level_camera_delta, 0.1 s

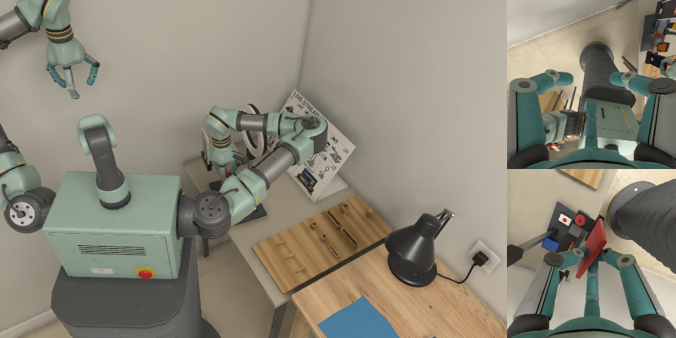R -33 1034 924, 11 99 -5, -91 8 -41, 4, tips 0 -13 147, 6 6 145, -7 6 144. L -445 689 918, 0 100 -1, 72 1 69, 59, tips 0 38 139, 32 -19 139, -32 -19 139. Base. Camera 1340, 4 73 68, 100 -6 0

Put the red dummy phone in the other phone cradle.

R499501500502500501496t500514493i491490493m509492494 L500500500500500500501t500500500i500500500m500500500 B500500500
